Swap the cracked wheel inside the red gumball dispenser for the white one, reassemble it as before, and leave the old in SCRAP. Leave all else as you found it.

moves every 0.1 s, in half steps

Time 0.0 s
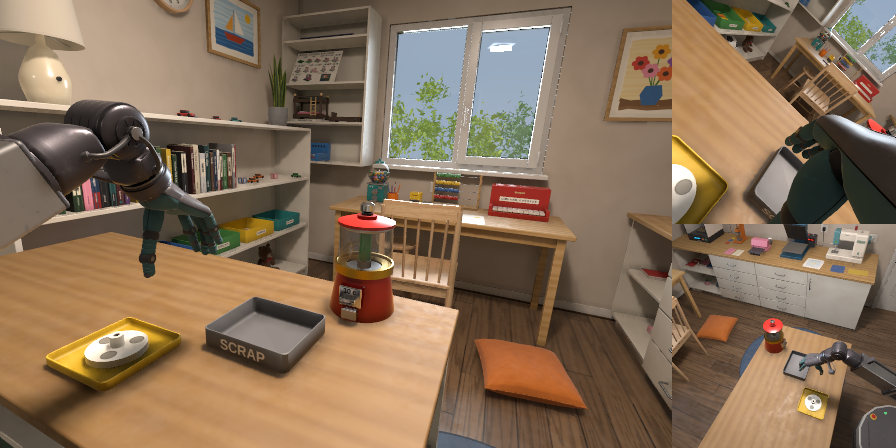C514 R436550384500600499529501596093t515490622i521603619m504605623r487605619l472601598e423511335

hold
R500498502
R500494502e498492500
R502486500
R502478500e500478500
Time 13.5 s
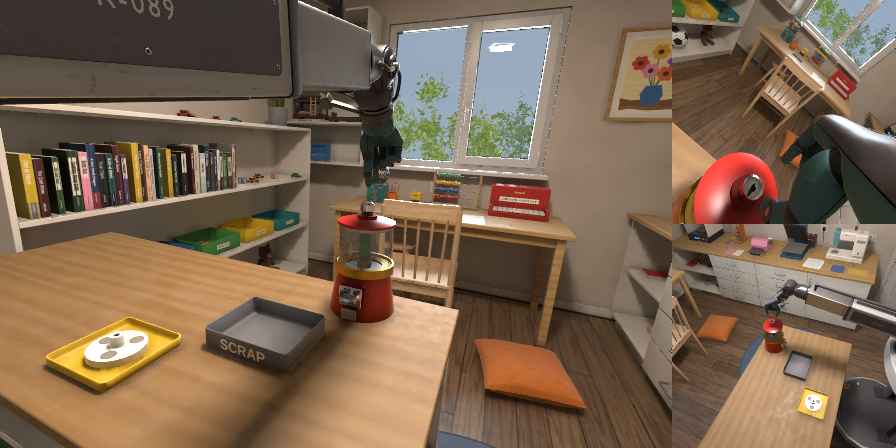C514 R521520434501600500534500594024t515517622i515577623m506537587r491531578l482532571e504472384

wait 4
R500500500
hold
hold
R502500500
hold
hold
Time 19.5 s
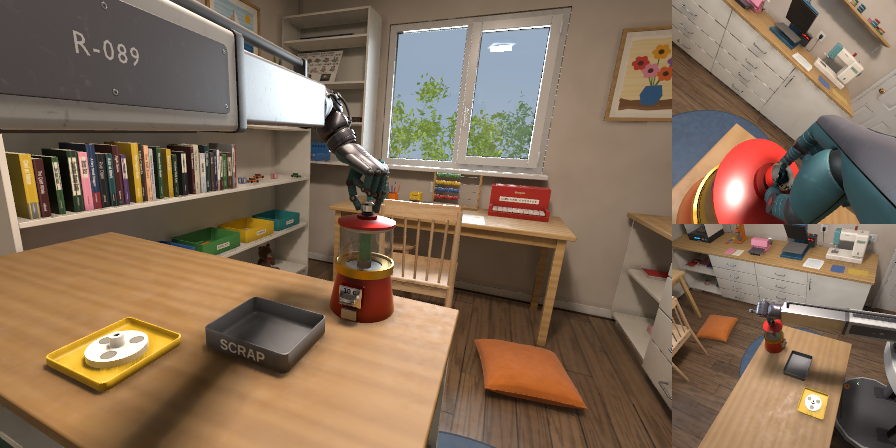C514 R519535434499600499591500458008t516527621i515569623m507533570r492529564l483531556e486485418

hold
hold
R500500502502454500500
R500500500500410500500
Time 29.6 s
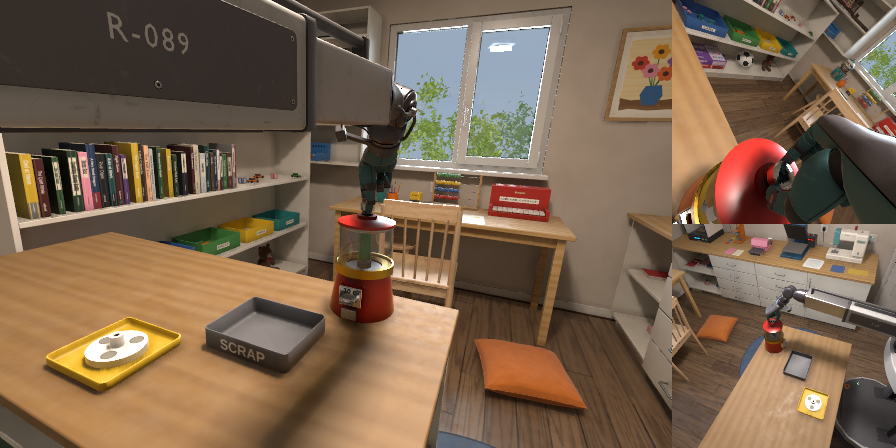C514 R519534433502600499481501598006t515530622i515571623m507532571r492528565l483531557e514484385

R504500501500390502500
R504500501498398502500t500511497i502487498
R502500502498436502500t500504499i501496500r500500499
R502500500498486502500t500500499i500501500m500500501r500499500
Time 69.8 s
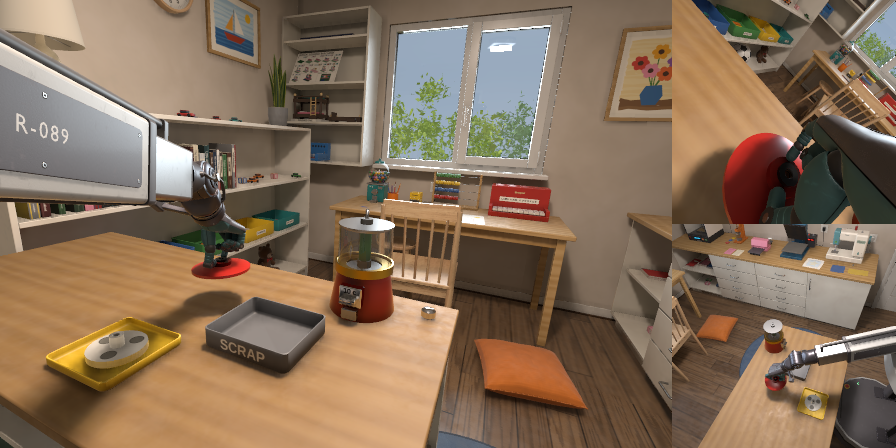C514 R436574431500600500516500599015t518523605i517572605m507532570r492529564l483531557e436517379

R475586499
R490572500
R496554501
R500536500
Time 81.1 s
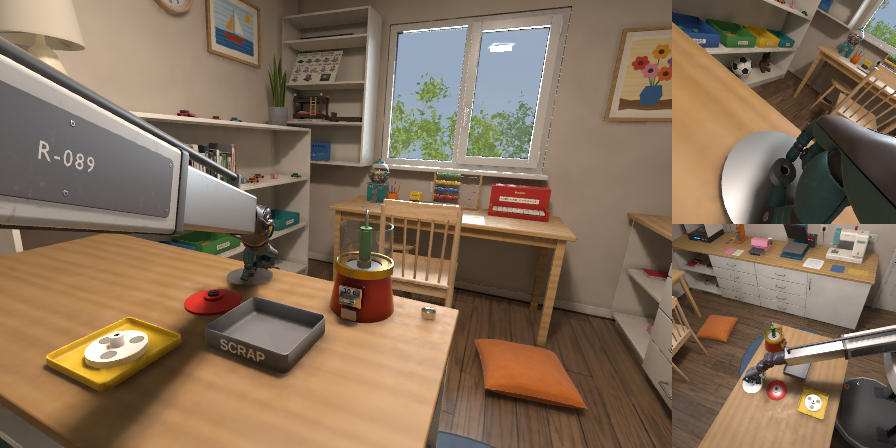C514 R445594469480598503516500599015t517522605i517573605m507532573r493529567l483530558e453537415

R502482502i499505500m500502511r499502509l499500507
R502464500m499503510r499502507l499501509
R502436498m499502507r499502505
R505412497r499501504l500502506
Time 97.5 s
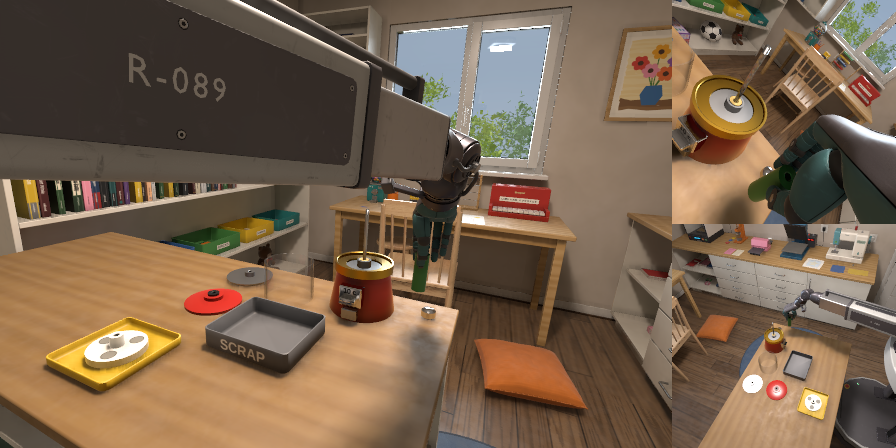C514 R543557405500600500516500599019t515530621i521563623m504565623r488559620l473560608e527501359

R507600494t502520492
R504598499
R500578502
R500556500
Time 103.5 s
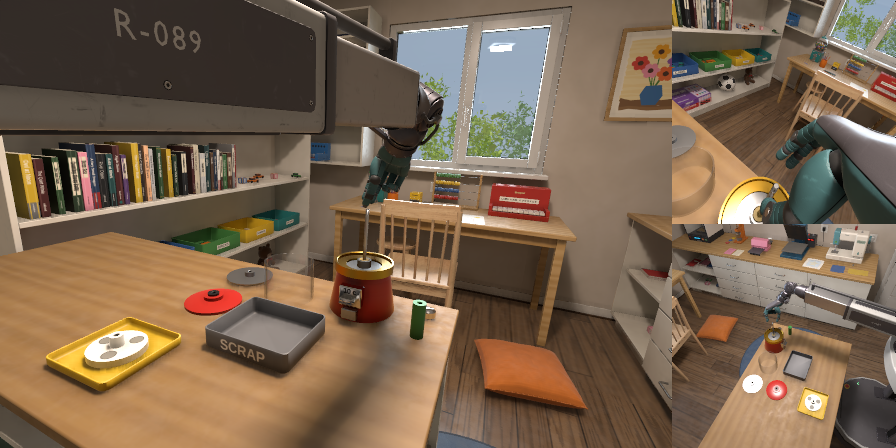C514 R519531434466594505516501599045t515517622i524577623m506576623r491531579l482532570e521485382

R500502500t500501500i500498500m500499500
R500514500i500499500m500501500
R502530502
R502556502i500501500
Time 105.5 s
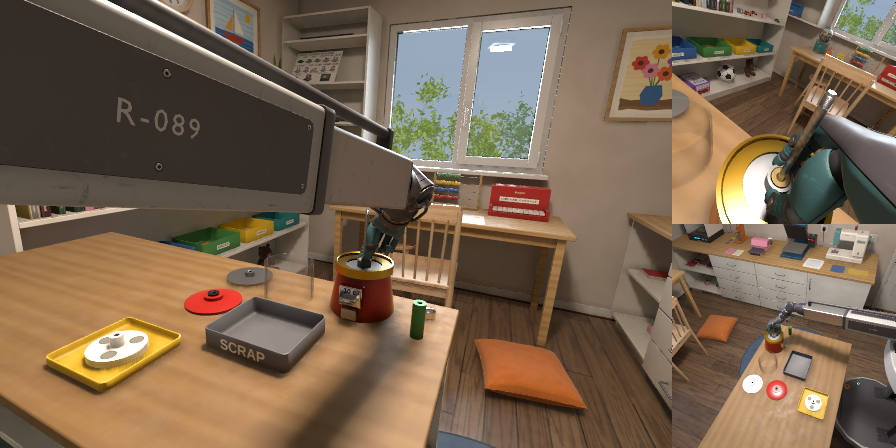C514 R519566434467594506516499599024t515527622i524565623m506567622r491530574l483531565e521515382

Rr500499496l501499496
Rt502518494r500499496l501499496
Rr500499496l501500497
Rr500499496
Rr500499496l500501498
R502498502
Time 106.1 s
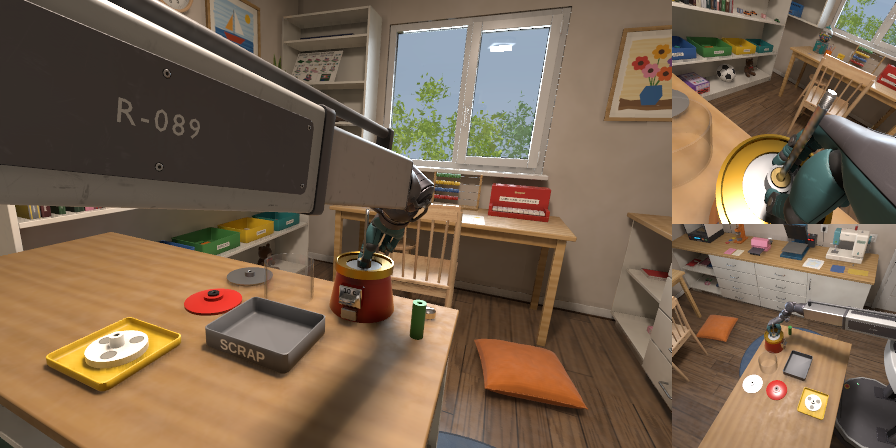C514 R519566434467594506516500599024t515527622i524565623m506567622r492528568l483530558e521515382

R502496502r500500496l500501498
R500494502
R500490502
R500486500i498492498r500501497
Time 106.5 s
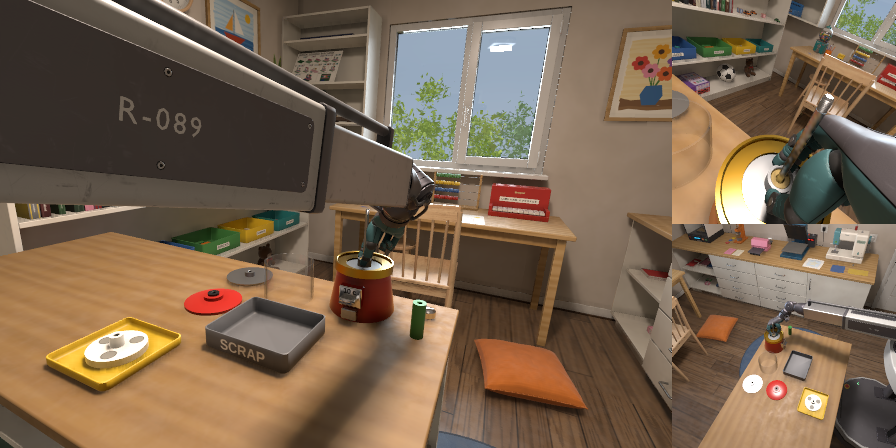C514 R519565434467594506516500599024t515527622i524565623m506567623r492528566l483531557e521514382

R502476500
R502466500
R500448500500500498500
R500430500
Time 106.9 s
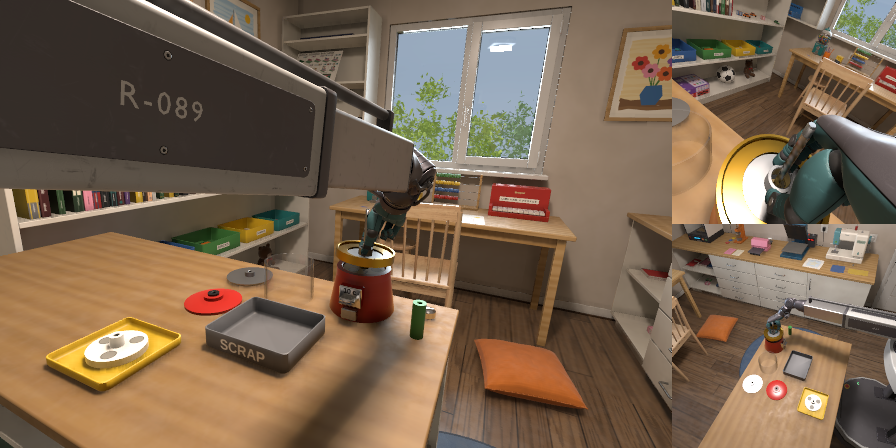C514 R519556434468595505516500599025t515527622i524566623m506568623r492529564l483531556e521508382

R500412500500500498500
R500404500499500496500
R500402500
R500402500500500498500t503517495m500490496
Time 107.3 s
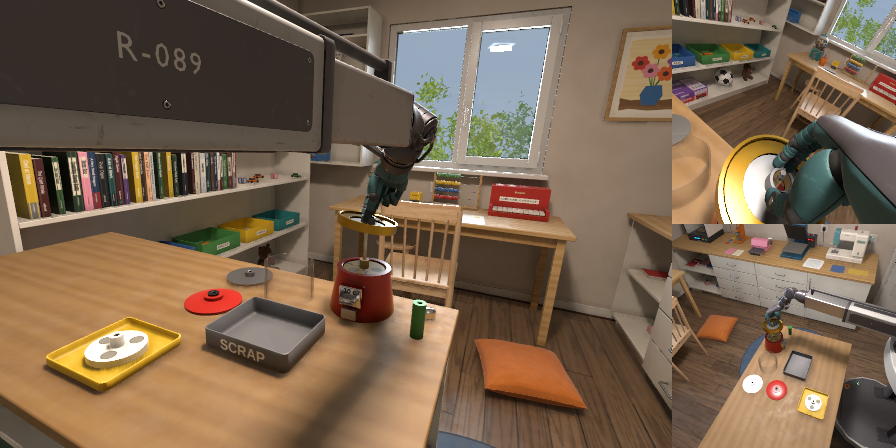C514 R519537434470595505516500599023t515528621i524563622m506569623r492529564l483531556e520492382

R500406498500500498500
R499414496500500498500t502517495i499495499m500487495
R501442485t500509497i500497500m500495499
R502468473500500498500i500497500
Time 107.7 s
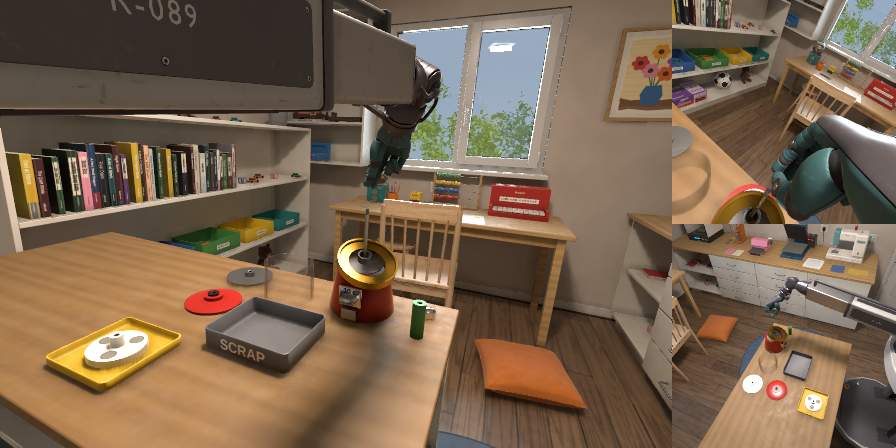C514 R519521432472596505517500599000t517545617i523557621m506557619r492529564l483531556e519477381

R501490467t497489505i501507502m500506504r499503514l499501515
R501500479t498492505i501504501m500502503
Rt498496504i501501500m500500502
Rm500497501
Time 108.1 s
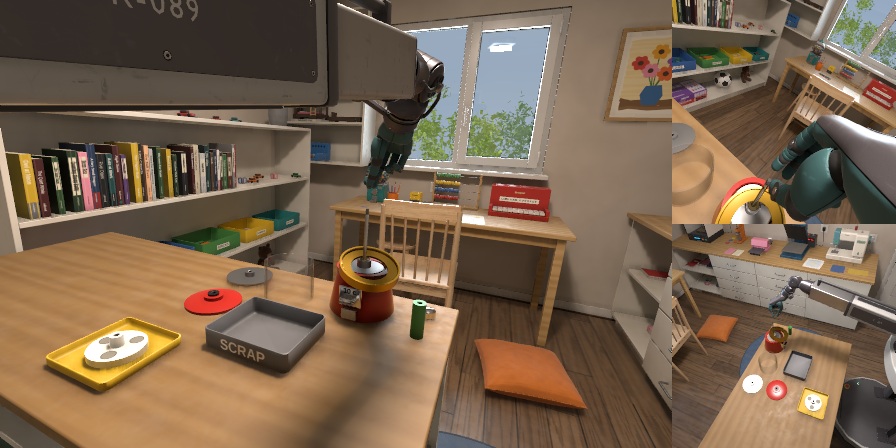C514 R519521428472596505517500599007t515538622i524559622m506560623r491532579l482532570e519475376

Rt500504501i500499500m500496501
R500500500t500504500m500495500
Rt500504500m500494500
Rt500499500i500499500m500499500
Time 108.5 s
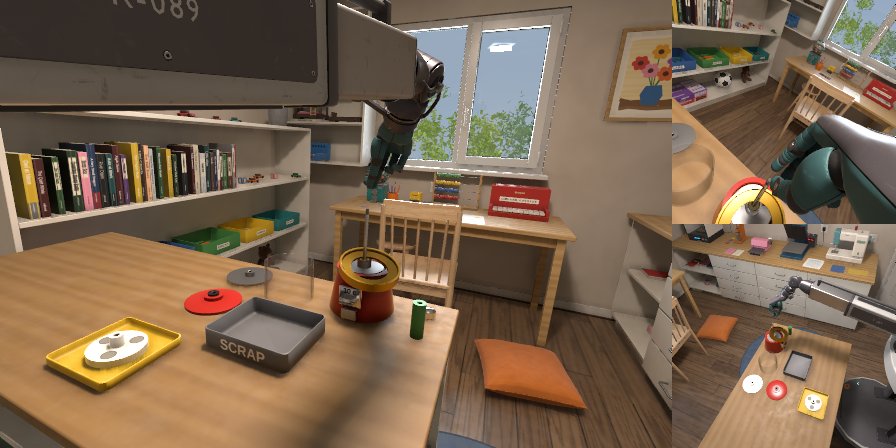C514 R519521428472596505517500599000t515542622i524559622m506554623r491532579l482532570e519475376

R503506495500508498500t500492500i500502500m500507500r500499499
R507514486497518495500t500489500i500506501m500511500
R507520478494528493500t500487500i500509501m500513500
R508524473494534493500t500488500i500511500m500512500
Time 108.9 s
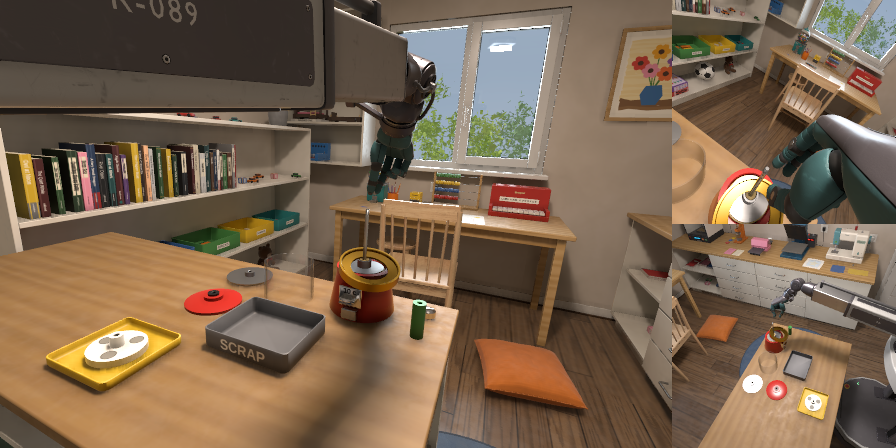C514 R520524425476597506531502595021t515530622i524566623m506566623r491531579l482532570e515477373

R508526472494536491500t500488500i500511500m500511500
R510528471492536492500t500488500i500511500m500511500
R510526473492536492500t500489500i500510500m500510500
R510526473493536489500
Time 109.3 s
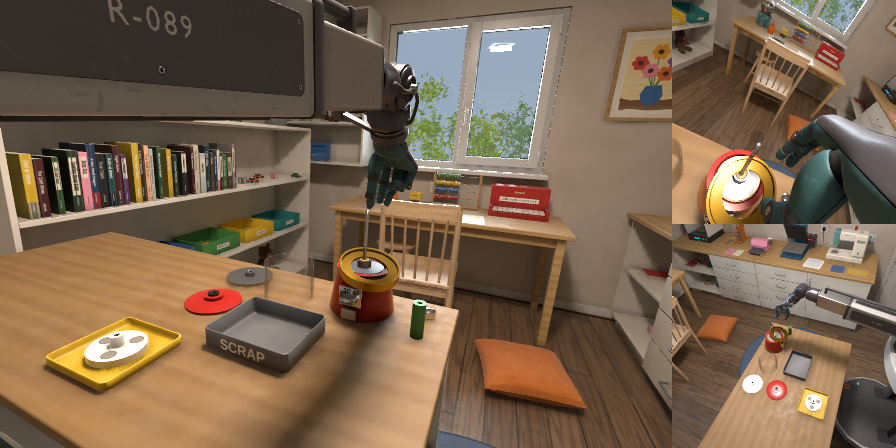C514 R522529419483598507552504585046t515517622i524578623m506578623r491531579l482532570e507480369

R508526473493536489500
R508528473492536492500
R510528473492536492500
R510528473492536492500
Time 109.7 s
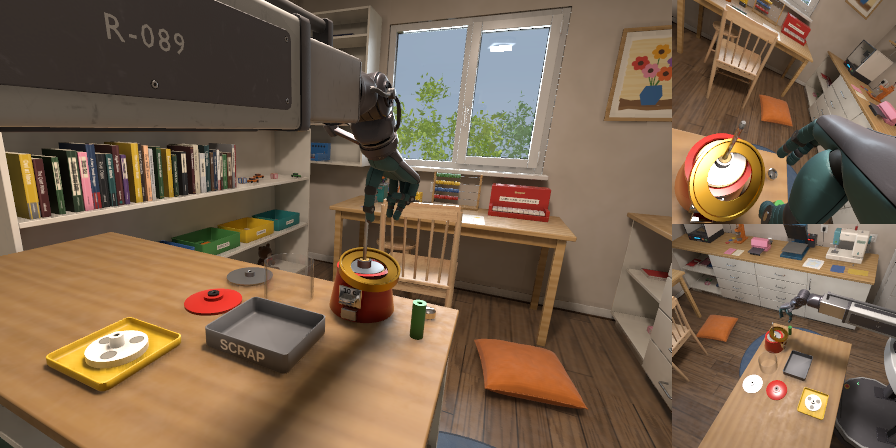C514 R525535412492600505575503566052t515514622i524581623m506581623r491531579l482532570e500485367

R508536473494534491500
R510546473494534491500
R509564477492532492500
R507584484492526494500
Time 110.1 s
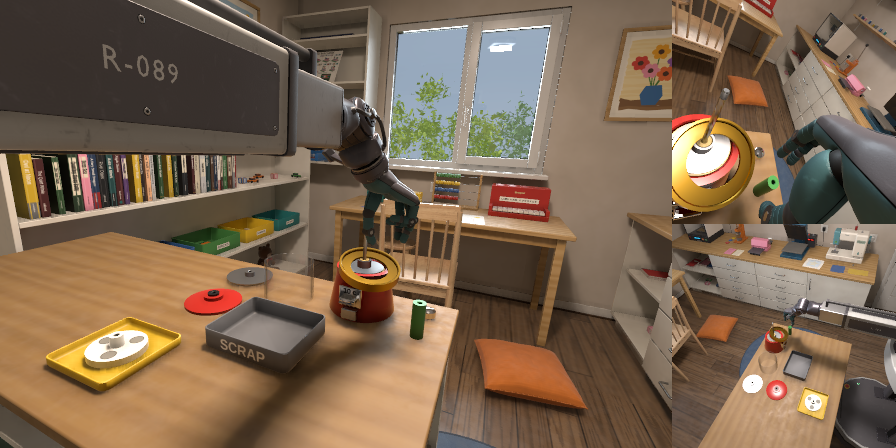C514 R527547407499600501589501546052t515514622i524581623m506581623r491531579l482532570e494493367

R504596491497516497500
R503600497500506498500
R502582500
R500558502
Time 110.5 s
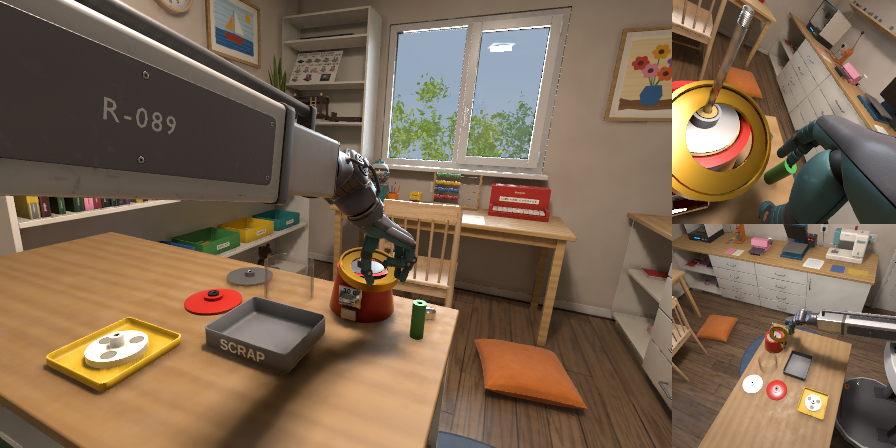C514 R527566406500600500591500542052t515514622i524581623m506581623r491531579l482532570e493509368

R500538500
R500526500
R500516500
hold
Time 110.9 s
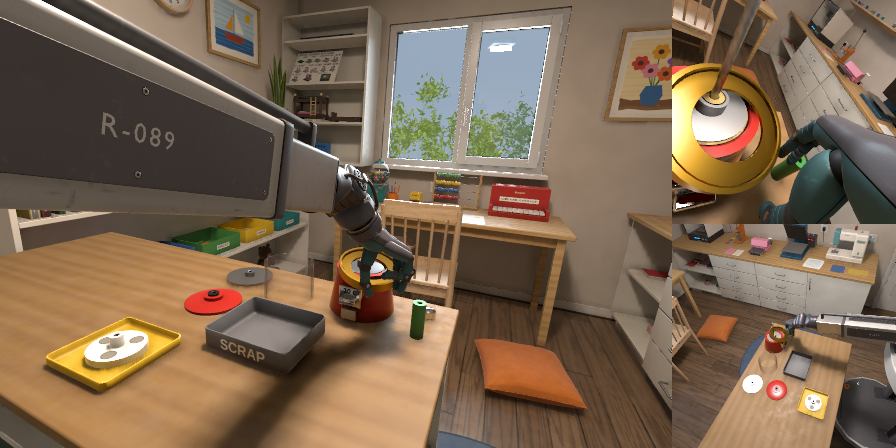C514 R527571406500600500591500542052t515514622i524581623m506581623r491531579l482532570e493515368

R502500502
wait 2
R498500502500506500500
R497502507500516500500
R496502509498524500500
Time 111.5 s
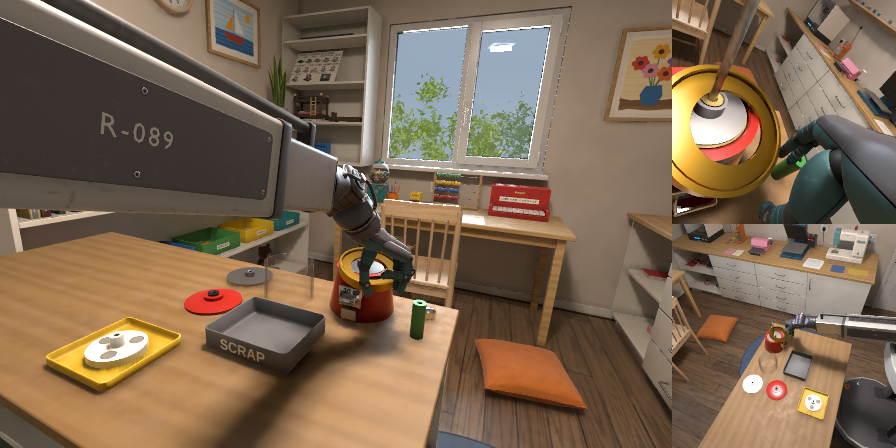C514 R527571406500600500592500539052t515514622i524581623m506581623r491531579l482532570e492515370

R498502509498526500500
R498502509500524500500
R498502509500524500500
R496502511500516500500
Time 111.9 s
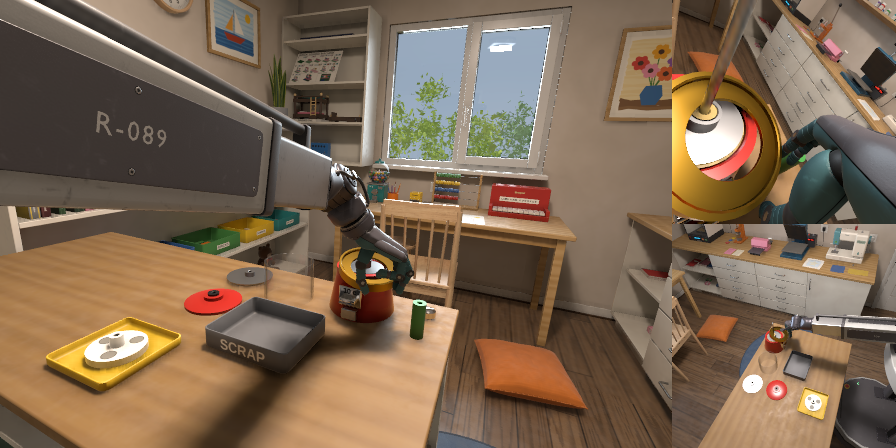C514 R526571408500600500598500519052t515514622i524581623m506581623r491531579l482532570e490515376

R498502511500508500500
R498500509
R498498511
R496498511
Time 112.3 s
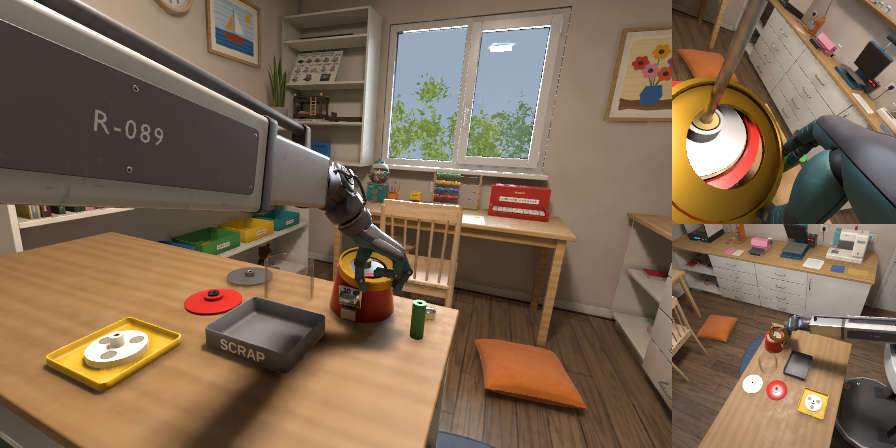C514 R526571410500600500599500515053t514514622i523582623m506581623r491531579l482532570e490515379

R496498511
R497498513
R497498515
R500502500500500500500t502500500i502499500
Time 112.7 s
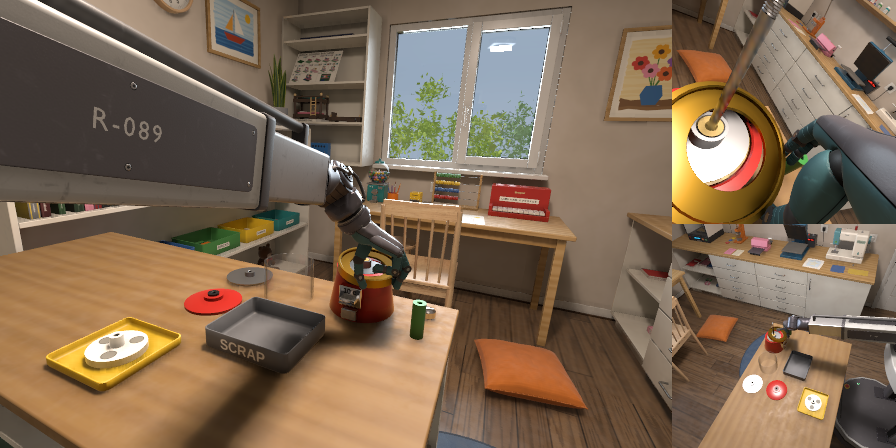C514 R525570411500600500599500515053t513514622i523583623m506581623r491531579l482532570e489514381

R501504496t503500500
hold
Rt499500500i499500500
Rt499500500i499500500
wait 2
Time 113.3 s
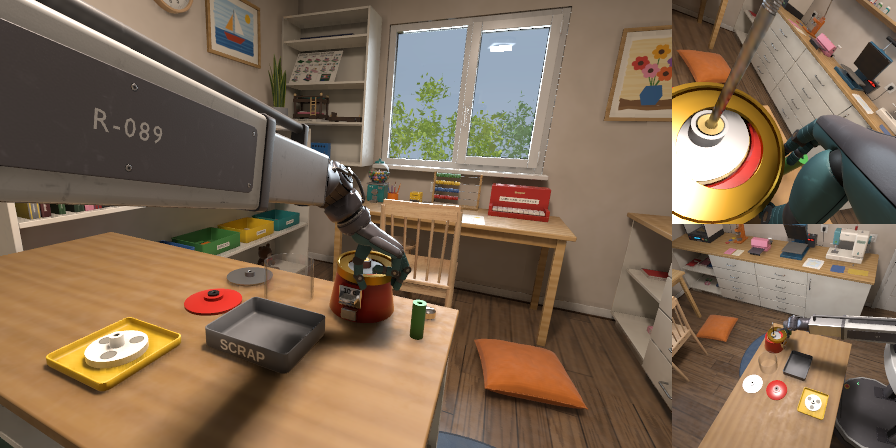C514 R525570411500600500599500515053t515514622i524582623m506581623r491531579l482532570e489515380

R498498500500502500500
R496494501500506500500
R494492501500508500500
R494494499500508502500
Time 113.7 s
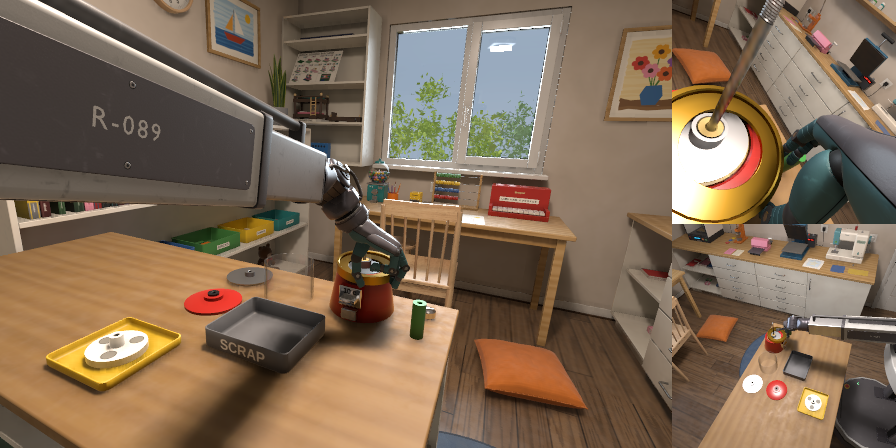C514 R524569411500600500599500511053t515514622i524582623m506581623r491531579l482532570e488514381

R494494499500508502500
R494492499498508500500
R497494503
R499498506
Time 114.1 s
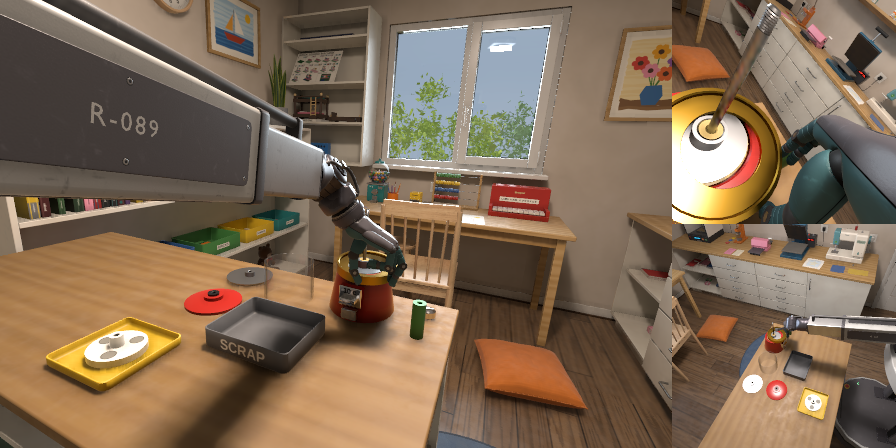C514 R523568411500600500600500507053t515514622i523582623m506581623r491531579l482532570e487513382

R500500508
R500500510
R498500511
R498500511t501500500
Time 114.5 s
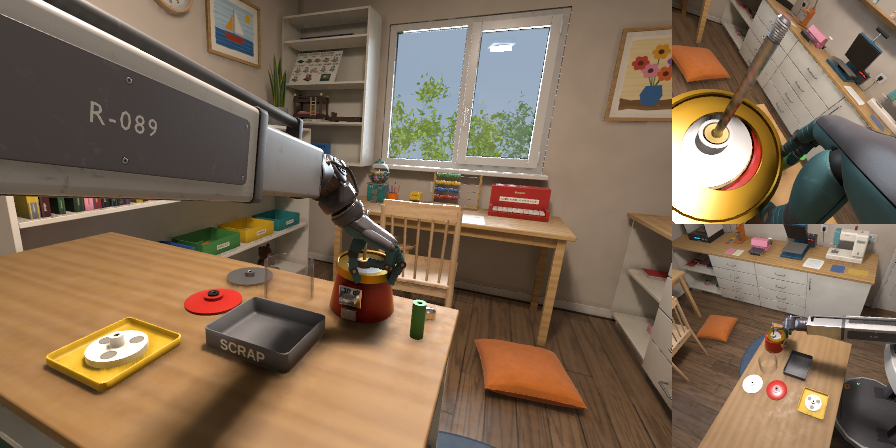C514 R522568413500600500600500507053t514514622i523582623m506581623r491531579l482532570e487512384

R498498511
R500498510i501499500
R500500508
R500500508
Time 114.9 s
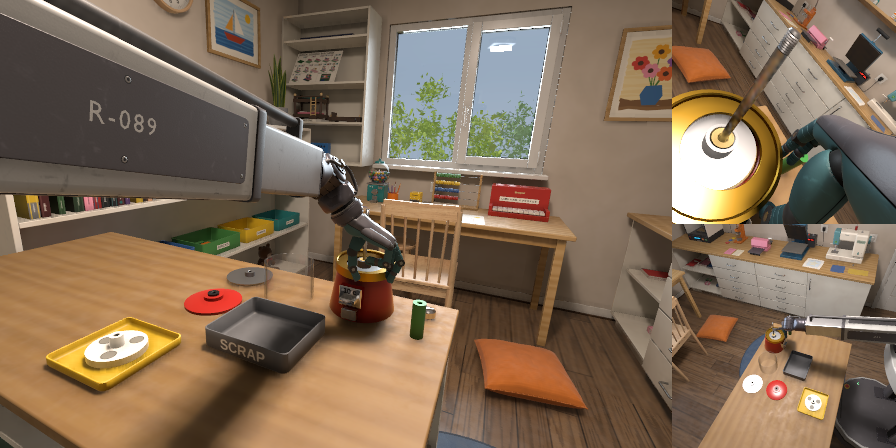C514 R522567414500600500600500507053t515514622i524582623m506581623r491531579l482532570e487512386

R498500509
R498500511
R500500510
R500500508
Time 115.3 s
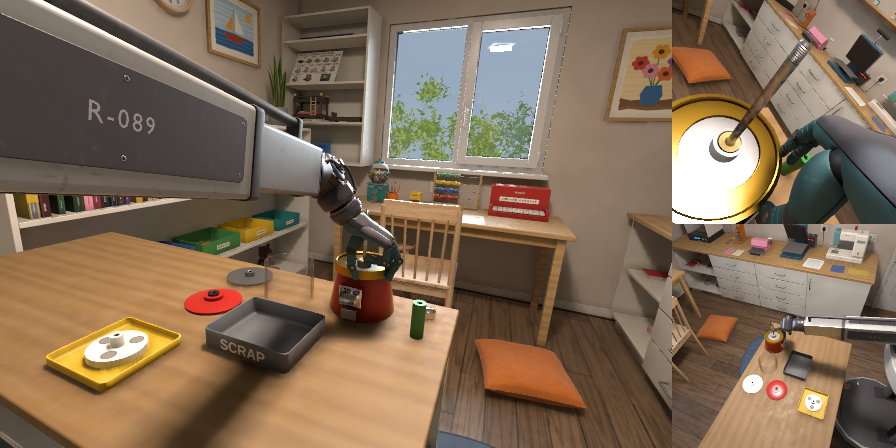C514 R522567416500600500600500507053t515514622i524581623m506581623r491531579l482532570e487512387

hold
R500500502
hold
Ri500499500
R502498502
R502486500
R501474496
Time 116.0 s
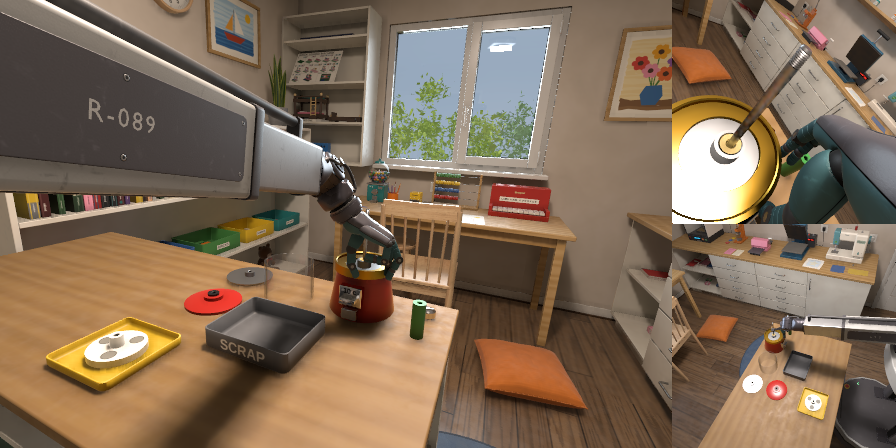C514 R522566416500600500600500507053t515513622i524581623m506581623r491531579l482532570e487511388

R504466499504492501500
R506464509507482503500
R508472517509472502500i500501500
R510484518511468502500
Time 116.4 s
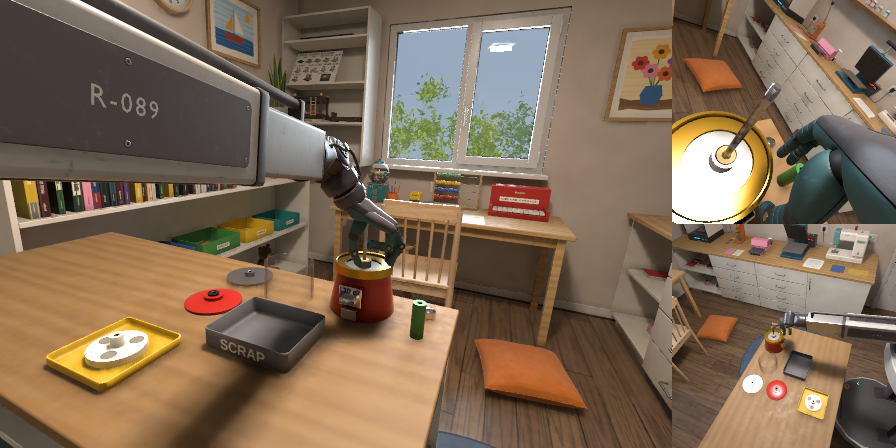C514 R522559418499600503598501519052t515514622i524581623m506581623r491531579l482532570e488505384

R510492518511466504500
R508494519511466504500
R507496521512466506500
R508498519512466506500
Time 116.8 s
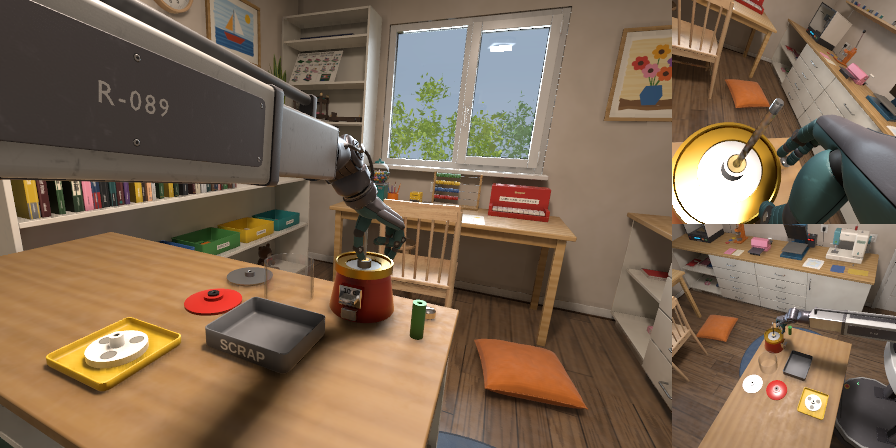C514 R524558422494599510591501542053t515513622i524582623m506581623r491531579l482532570e494505379

R506500519512466506500
R506500517512466506500t500501500i500499500m500498500
R504500518510466508500t500504500i500496500m500495500
R504502518508466508500i500495500
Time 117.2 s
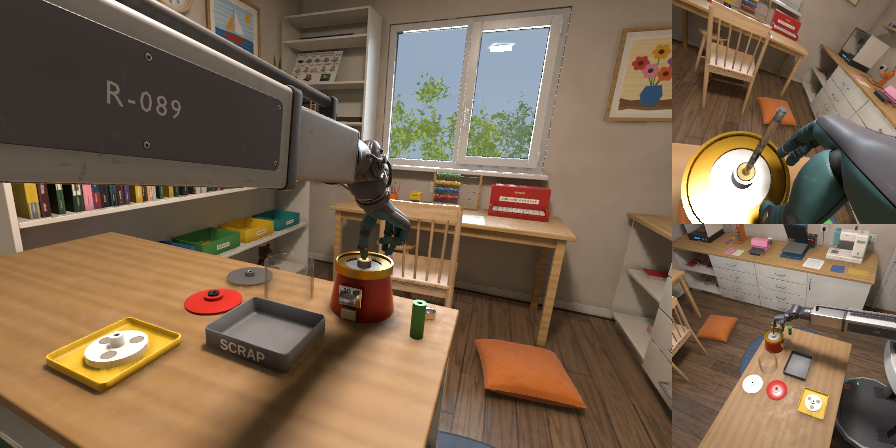C514 R525558426486598515577501564050t515515622i524580623m506579623r491531579l482532570e501505376

R500502518508464508500t500504500
R498502517508464508500t500499500i499500500
R495502515508466508500t500503500i499498500m500497499r500500498l501500500
R495502515506466509500t500498500i500499500m500500499r500500499
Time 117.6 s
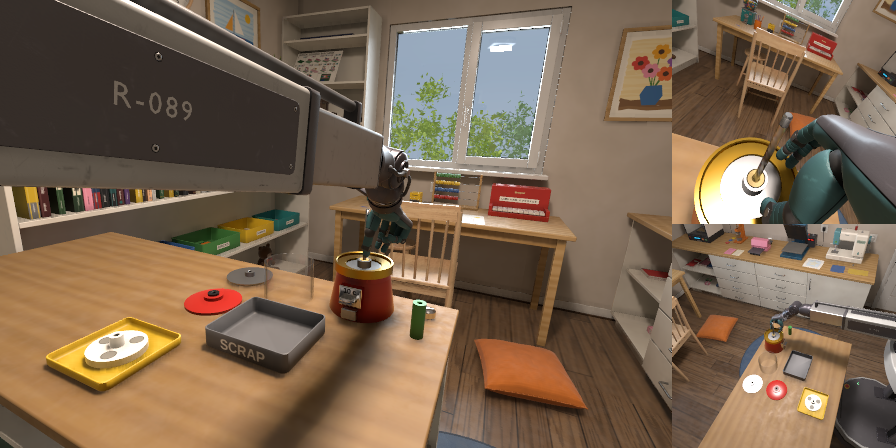C514 R524558430478596516561501580045t515517622i524577623m506576623r491531579l482532570e510507376

R495500513506466507500t500501500m500501500l500501500
R492500512503464505500
R490500510501464504500
R488500511500464502500
